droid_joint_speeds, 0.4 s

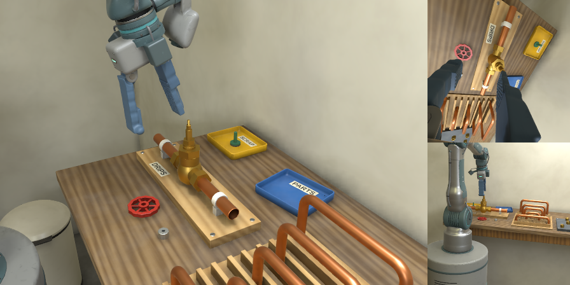R joints 6 -11 122 1 50 79, 435 -44 180, 32 -3 -95, 94 7 32, 67. Torso joints 38. Camera 164 -662 458, 44 77 -46, 87 -49 0

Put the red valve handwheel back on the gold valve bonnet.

[-0.05, -0.34, 0.62, 0.01, -0.56, -1.83, 0.26, 0.000]
